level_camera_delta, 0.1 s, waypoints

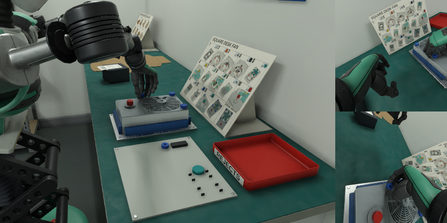R -93 343 907, -1 100 0, 34 1 94, 17, tips 15 30 125, 21 63 125, 4 60 125, -12 56 122, -28 58 109. L -171 263 1101, 6 95 -30, -98 0 -22, 31, tips 16 -15 107, 16 -78 107, 6 -43 74, -10 -40 66, -22 -39 59. Base. Camera 433, 1 42 91, 100 -2 0

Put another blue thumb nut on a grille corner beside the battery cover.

R500501500500500500502t500499500i500502500m500502500r500502500l500502500 L500500500500500500499t499500500i500500500m500500500r500500499l501499499 B500500500
